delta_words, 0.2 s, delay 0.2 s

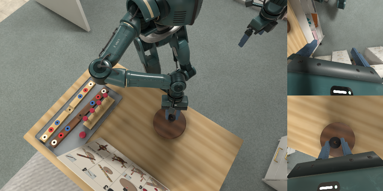R 119 849 265, -2 92 -38, -100 1 6, 35. L 459 654 562, 0 100 0, 83 0 56, 110. Base. Camera 965, -2 91 40, 100 2 0

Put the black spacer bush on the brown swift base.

R left 2 down 21 away 3 close 9 L right 0 B500500500
